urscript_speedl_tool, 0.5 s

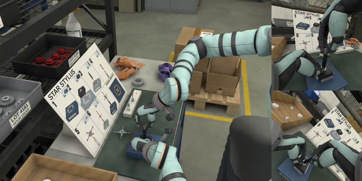R 23 663 682, 0 100 -1, -96 0 29, 4, tips 12 31 104, 20 47 105, 5 48 106. L 17 721 665, 20 67 72, 96 0 -28, 0, tips 15 -32 104, 14 -45 105, 5 -37 60. Base. Camera 1649, -1 59 81, 100 2 0

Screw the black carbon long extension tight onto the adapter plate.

speedl(in_tool([0.001, 0.000, 0.000, -0.01, 0.00, 0.13]), a=5) # right
rq_move(212) # right
set_thumb([-0.001, -0.010, 0.001]) # right
set_index([0.000, 0.009, 0.000]) # right
set_middle([0.000, 0.011, 0.001]) # right
speedl(in_tool([0.000, 0.000, 0.000, 0.00, 0.00, 0.00]), a=5) # left
rq_move(255) # left
set_thumb([0.000, 0.000, 0.000]) # left
set_index([0.000, 0.000, 0.000]) # left
set_middle([0.000, 0.000, 0.000]) # left
set_base([0.000, 0.000, 0.000])
